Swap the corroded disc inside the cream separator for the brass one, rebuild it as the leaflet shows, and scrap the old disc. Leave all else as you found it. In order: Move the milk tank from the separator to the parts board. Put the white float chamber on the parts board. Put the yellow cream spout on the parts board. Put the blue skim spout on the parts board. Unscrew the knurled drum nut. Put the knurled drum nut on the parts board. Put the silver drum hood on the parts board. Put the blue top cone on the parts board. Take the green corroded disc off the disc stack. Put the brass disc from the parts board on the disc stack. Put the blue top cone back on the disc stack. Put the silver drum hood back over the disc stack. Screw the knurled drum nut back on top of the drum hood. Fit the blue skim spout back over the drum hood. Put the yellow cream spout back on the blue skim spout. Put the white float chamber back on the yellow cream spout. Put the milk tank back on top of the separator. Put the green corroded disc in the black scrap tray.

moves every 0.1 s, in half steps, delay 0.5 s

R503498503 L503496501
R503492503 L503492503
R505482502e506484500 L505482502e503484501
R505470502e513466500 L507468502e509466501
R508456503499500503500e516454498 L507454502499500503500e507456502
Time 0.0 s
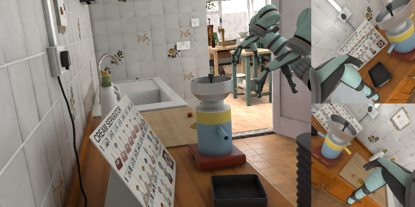C514 R590546574500600500400500500081t513490603i518589604m503590605e626516648 L579553462500600500600500500081t513510603i518411604m503410605e654550428

R508448503e516452498 L506446504e499456503
R503446503e515452494 L504444505e493456505
R499452503e511456496 L501452504e495460504
R499460503e509458496 L499458503e499462503
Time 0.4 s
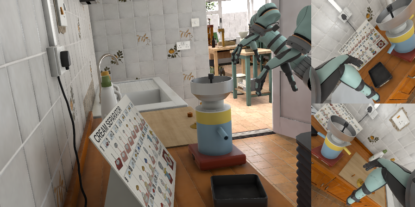C514 R590544574500600500400500500081t513490603i518589604m503590605e627515647 L579551462500600500600500500081t513510603i518411604m503410605e654549428

R501460502e509458496 L499460503e501460502
R503458501e507458497 L501456502e501458502
R503458503e507458497 L503456501e501458502
R503458503e507458497 L503458503e501458502
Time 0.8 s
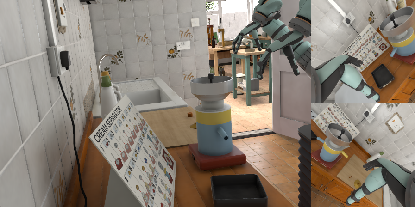C514 R591533574499600500400499500081t513490603i518589604m503590605e631504647 L581540462499600500600501500081t513510603i518411604m503410605e655539429

R501460504e506460498 L503460503e501460502
R499460503500500500500e506458498 L501460502e501458502
R499458503e505456496 L499458503e501456502
R501456502e506456498 L500456504500500500500e501454502
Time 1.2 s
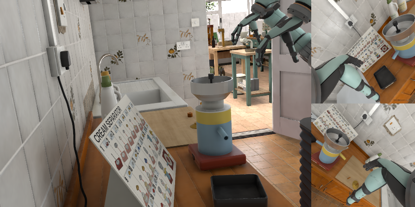C514 R591524574500600500400500500081t513490603i518589604m503590605e634494646 L580531462499600500600501500081t513510603i518411604m503410605e655530429

R501460504500500500500e506458498 L501458504e501456502
R501468504e502462499 L503466501e504460500
R501480504e500472500 L501480502500500500500e506468500
R501492502e498488501
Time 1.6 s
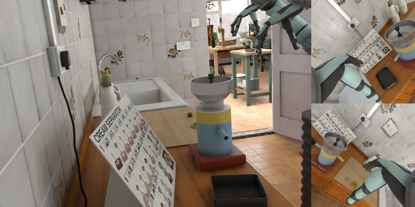C514 R591515574500600500400500500081t513490603i518589604m503590605e635485646 L580522462499600500600501500081t513510603i518411604m503410605e656520430

Re499500498
hold
hold
hold
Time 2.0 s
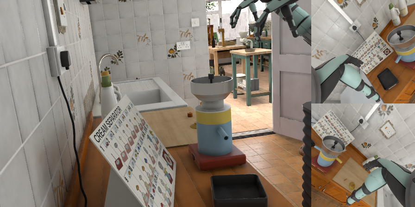C514 R590508574500600500400500500081t513490603i518589604m503590605e637475646 L579515462500600500600500500081t513510603i518411604m503410605e657511430

B501501501
B508505504
B520511509
B532518514
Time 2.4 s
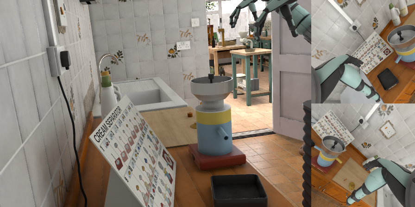C514 R590508574500600500400500500081t513490603i518589604m503590605e637474645 L579515462500600500600500500081t513510603i518411604m503410605e657509430

R481502490501500497500 L481506490501500497500 B542524519
L478508487 B548528522
B549529523
B546528521
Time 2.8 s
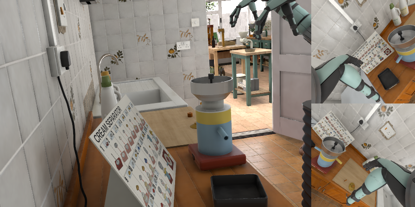C514 R589507573499600500400499499081t513490603i518589604m503590605e635474644 L579514461499600500600501501081t513510603i518411604m503410605e657509429

B540523518
B530517514
B517510509
hold
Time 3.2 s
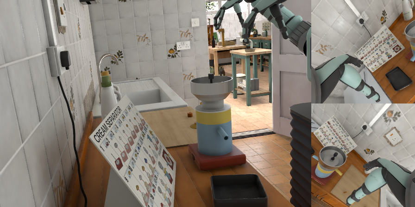C514 R567508555500600500400500493081t513490603i518589604m503590605e613474631 L564515442500600500600500507081t513510603i518411604m503410605e646509417

hold
hold
hold
hold
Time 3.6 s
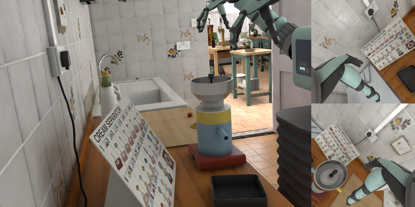C514 R552508538500600501401501488081t513490603i518589604m503590605e592474617 L554515425500600501599500512081t513510603i518411604m503410605e638508405

hold
hold
hold
hold
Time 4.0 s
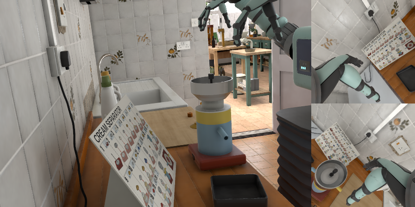C514 R554507540500600500401500488081t513490603i518589604m503590605e591474616 L557514427500600500599500512081t513510603i518411604m503410605e637508403

hold
hold
hold
Ri501500500m501500500
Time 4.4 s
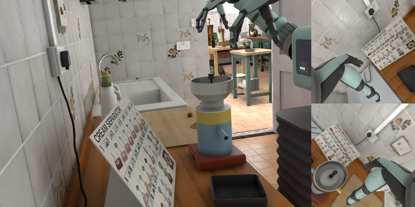C514 R551508538500600500401501488081t513490603i518589604m503590605e590474615 L554515425500600500599500512081t513510603i518411604m503410605e636509404

Ri502500500
Rm502500500
hold
L504496505
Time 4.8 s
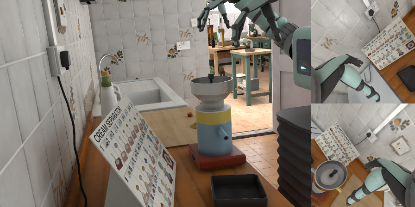C514 R553507539500600500401500488081t513490603i518589604m503590605e590474615 L556514426500600500599500512081t513510603i518411604m503410605e637509404

hold
hold
hold
R503502497497500499500
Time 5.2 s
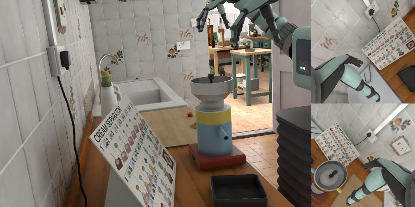C514 R552508539500600500401500488081t513490603i520589604m505590605e590474615 L555515426500600500599500512081t513510603i518411604m503410605e637509403

R508506488494498496500
R513510478488498492500e495502493
R518516468482498487500e495500491
R525522454477498483500e491504488
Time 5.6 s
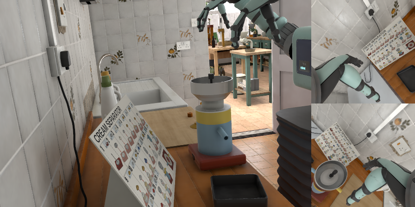C514 R552508539500600500401500488081t513490603i520589604m505590605e590474615 L555515426500600500599500512081t513510603i518411604m503410605e637509403

R534524442470500477500e485508484
R541526433465502468500e483510483
R551524425459506460500e482510481
R561522419454510453500e481512479
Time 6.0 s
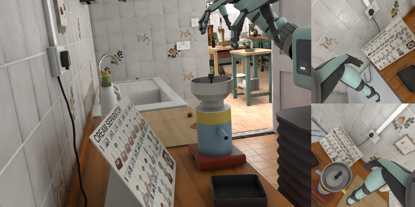C514 R554510534505600494401504487081t513490603i520589604m505590605e589474614 L555515426500600500599500512081t513510603i518411604m503410605e637509403

R568514414450514442500e478516476
R573504410448520430500e477518474
R570494409448528419500e476520471
R563482412450536408500e473524469
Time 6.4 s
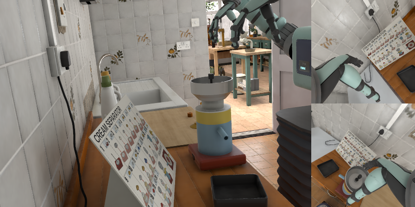C514 R562516520524593471403520485081t513490603i520589604m506590605e587475611 L555515426500600500599500512081t513510603i518411604m503410605e637509404

R552470416452544396500e473526469
R533464423454552385500e473530468
R510462430461558374500e470534466
R484466442466558365500e469540464
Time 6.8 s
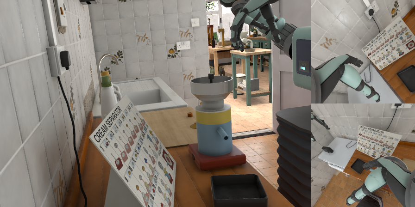C514 R578517499554557438419557483081t513490603i520589604m506590605e583478605 L555515426500600500599500512081t513510603i518411604m503410605e637509404

R463480454472558363500 L503496503
R448500464480560362500
R443520473487558364500
R441546484492560366500e475554467
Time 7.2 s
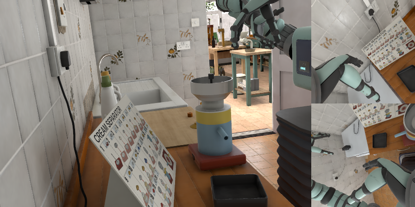C514 R587509479543487411476594475081t513490603i520589604m506590605e578482598 L555515426500600500599500512081t513510603i518411604m503410605e636509404

R441564497498562375500e478554470
R438568511506566391500e486540473
R431554526513568416500e493524477
R431540543522568438500e499510479
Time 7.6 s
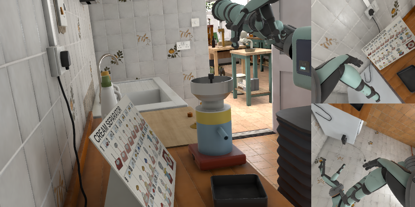C514 R577505469479460411545577455081t513490603i520589604m506590605e572491591 L555515426500600500599500512081t513510603i518411604m503410605e637509404

R442532556530562448500e503498484
R462528564536554454500e503496486
R482526567539544457500e504494483
R501520566541534457500e506490487
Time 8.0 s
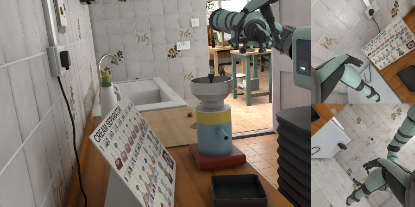C514 R559522469419515443559516421081t513490603i520589604m506590605e567501584 L555515426500600500599500512081t513510603i518411604m503410605e637509404

R518512564542524458500e506490487
R530504561540514459500e504494488
R536498557539506462500e504494488
R539490552536500465500e505494490
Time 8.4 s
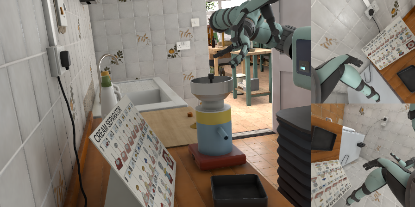C514 R548531483418556489526520406081t513490603i520589604m506590605e567502581 L555515426500600500599500512081t513510603i518411604m503410605e637509404

R538484545530494467500e504494488
R536480538525490471500e504496488
R532478533522488474500e504496488
R528478528518488478500e503498490
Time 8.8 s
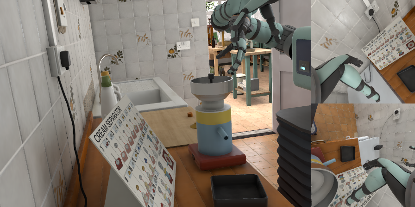C514 R553535497440577521522541411081t513490603i520589604m506590605e568501580 L555515426500600500599500512081t513510603i518411604m503410605e637509404

R522478524514488482500e503496492
R519482521511490485500e503496492
R515486516507492489500e502496495
R511488511503494492500e500498496
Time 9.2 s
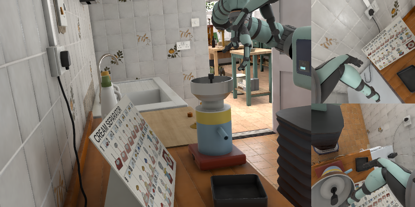C514 R561533506457583536537552423081t513490603i520589604m506590605e569500578 L555515426500600500599500512081t513510603i518411604m503410605e637509404

R507492508502496495500e500500496
R504496505e500502496
hold
hold
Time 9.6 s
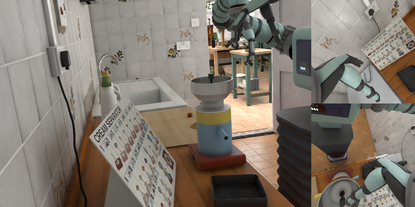C514 R566529511465584541550553432081t513490603i520589604m506590605e569499577 L555515426500600500599500512081t513510603i518411604m503410605e637509404

hold
hold
hold
R504496505
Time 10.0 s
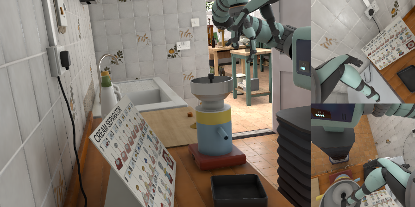C514 R566528512467585541554553434081t513490603i520589604m506590605e569499577 L555515426500600500599500512081t513510603i518411604m503410605e637509404

R504494505
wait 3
R499504503t500504501i500492501m500495500
R494510502t500510501i500487501m500489500
R493512503t500511501i500486501m500488500
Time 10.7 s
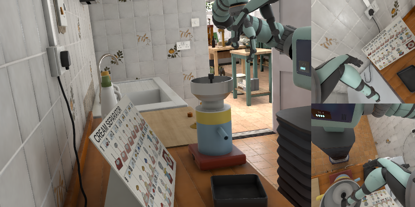C514 R567528512467585541554553434081t513490603i520589604m506590605e569499577 L555515426500600500599500512081t513510603i518411604m503410605e637509404

R493512503t500513500i500489500m500488500
R490514502t500511500i500489500m500488500
R490516502t500512500i500489500m500488500
R487520500t500511500i500496500m500489500
R484524502t500505500i500495500m500495500
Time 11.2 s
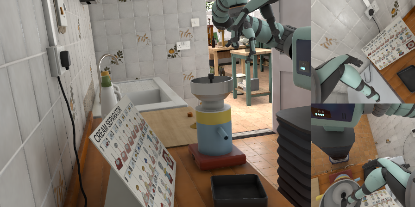C514 R566529512467585541554553434077t513493604i520582605m505585605e569500577 L555515426500600500599500512081t513510603i518411604m503410605e637509404

R484526502t500503500m500496500
R485524501t500499500i500499500m500499500
R487522500t500510499i500495499m500494499
R492518501501500502500t500501500i500499500m500499500
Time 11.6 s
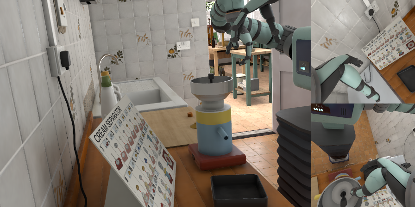C514 R563533511467585541554553434048t513508605i520567606m505570605e568503577 L555515426500600500599500512081t513510603i518411604m503410605e637509404

R494514502t500507499i500496499m500496499
R497512503t500498500i500502500m500502500
R499512503
R499512503
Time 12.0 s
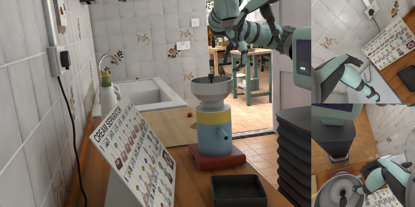C514 R559539511467585541554553434037t513513605i520563606m505563605e566507576 L555515426500600500599500512081t513510603i518411604m503410605e637509404

R499506503
hold
hold
hold
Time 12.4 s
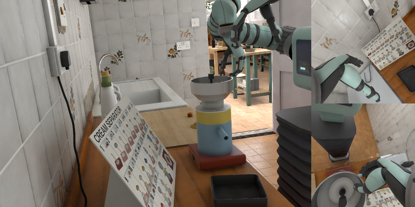C514 R557543511466585541553553434029t513519604i520560605m505560605e566510576 L555515426500600500599500512081t513510603i518411604m503410605e637509404

R503518503
R503540503
R501554504
R501558502t500503500i500498500m500498500e493554498
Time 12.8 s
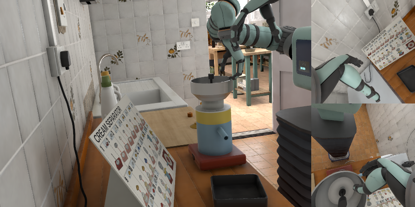C514 R557545511466585541553553434034t513516604i520563605m505563605e565512576 L555515426500600500599500512081t513510603i518411604m503410605e637509404

R501552502t500505500i500496500m500496500
R503538503i500496500
R505522502t500504500i500496500m500496500
R503504503t500504500i500496500m500496500
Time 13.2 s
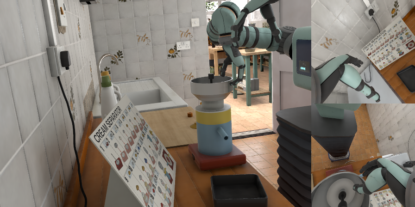C514 R557551511466584541553554435034t513516604i520563605m505563605e564515577 L555515426500600500599500512081t513510603i518411604m503410605e637509404

Ri500496500m500496500
Rt500503500i500496500m500496500
R501498504499500498500t500503500i500496500m500496500
Rt500503500i500496500m500496500
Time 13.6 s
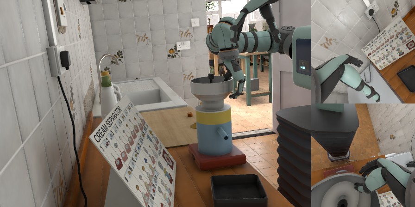C514 R557562511466585541553553434026t513521604i520559605m505559605e563524577 L555515426500600500599500512081t513510603i518411604m503410605e637508403

Rt500504500i500496500m500496500
Rt500504500i500495500m500496500
Rt500504500i500495500m500496500
Rt500499500i500495500m500496500
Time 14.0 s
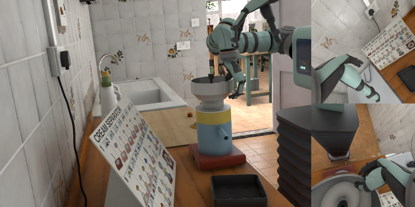C514 R557562511466585541554553434018t513524604i520555605m505554605e563525577 L555515426500600500599500512081t513510603i518411604m503410605e637508403

Ri500495500m500495500
Ri500495500m500495500
Ri500495500m500495500
Rt500506499i499498499m500499499
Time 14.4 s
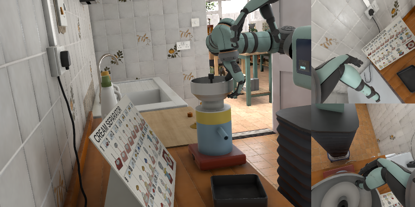C514 R557562511467585541554553434009t513528604i520550605m505550605e563525577 L555515426500600500599500512081t513510603i518411604m503410605e637508403

Rt501512497i499496498m499497498
Rt501516494i498494496m499495496
R503494503t501512495
R503480503t501512496i498492496m500492496
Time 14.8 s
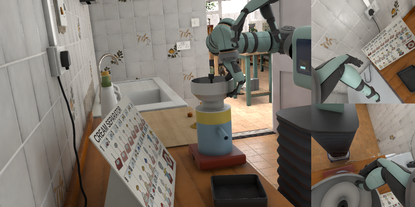C514 R557562511467585541554553434006t513526604i520545606m505545606e563525577 L555515426500600500599500512081t513510603i518411604m503410605e637508403

R501466508t501510497i498491496
R497464520
R493468537501498502500
R486480559
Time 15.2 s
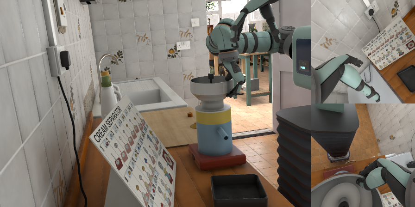C514 R557562511467585541554553434000t513532603i520543606m505545605e563526577 L555515426500600500599500512081t513510603i518411604m503410605e637508403

R480492576
R474498591500498500500
R474498600e501516583
R474504600502498499500
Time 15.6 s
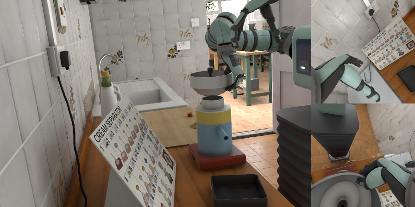C514 R556556513467585541554553434000t513533603i520544605m506544605e563522579 L555515426500600500599500512081t513510603i518411604m503410605e637508403

R474514600502498499500
R475522597
R474530595
R475536593502498499500
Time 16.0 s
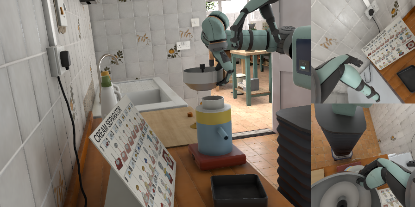C514 R551555530466585540555552435000t513533603i520544605m506544605e562521594 L555515426500600500599500512081t513510603i518411604m503410605e637508403

R476542590e529546566
R476544590501498502500
R476542590501498502500
R476542590
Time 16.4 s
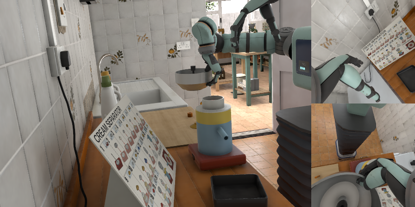C514 R544560552466585539556552435000t513533603i520544605m506544605e565526613 L555515426500600500599500512081t513510603i518411604m503410605e637509403

R476542588502498499500
R476542588
R476544588501498502500e532538533
R476542588501498502500e532540528
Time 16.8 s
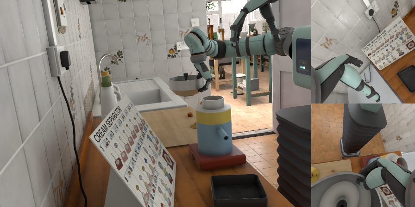C514 R539570572466586538557551436000t513533603i520544605m506544605e571535628 L555515426500600500599500512081t513510603i518411604m503410605e637508403

R477542588
R477540588503498501500
R476542588
R476542588501498502500
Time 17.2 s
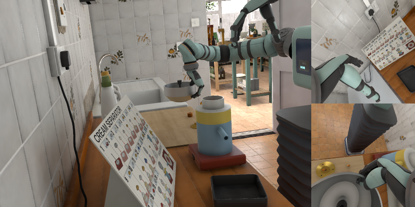C514 R533580591466586538559551437000t513533603i520544605m506544605e579542638 L555515426500600500599500512081t513510603i518411604m503410605e637508403

R475542586501498502500t501510497m498491495
R477542586
R477542586501498502500
R475540582
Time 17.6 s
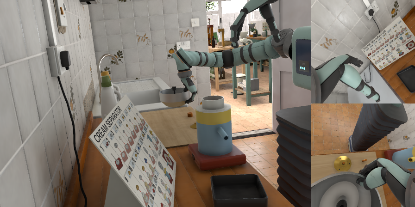C514 R527590611466586537560551438000t513533603i520544605m506544605e586549644 L555515426500600500599500512081t513510603i518411604m503410605e637509403

R478538577
R483530562503498501500
R487524545
R492524524
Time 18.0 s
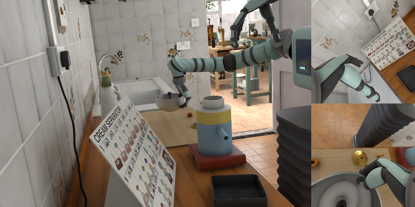C514 R522601631465587536561550438000t513533603i520544605m505544605e590555645 L555515426500600500599500512081t513510603i518411604m503410605e637509403

R497524508
R500522500
R502518499
R501508497
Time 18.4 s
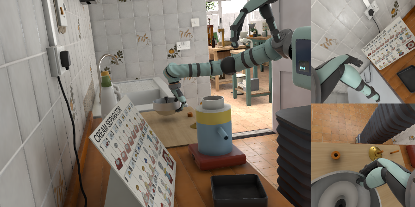C514 R517609647466587535562549439000t514532603i520544605m505544605e588558642 L555515426500600500599500512081t513510603i518411604m503410605e637509403

R501500497
R503496497501500502500
hold
hold
